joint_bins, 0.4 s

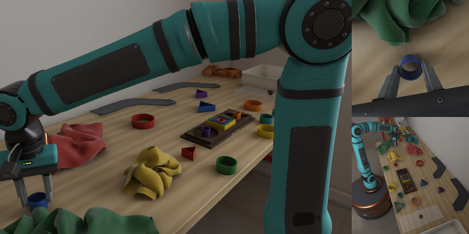R joints -14 0 113 0 67 64, 616 139 34, 0 0 -100, 77 64 0, 39. Camera 161 527 462, 29 -87 -39, -94 -33 3

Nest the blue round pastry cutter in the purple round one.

146 111 129 128 144 110 85
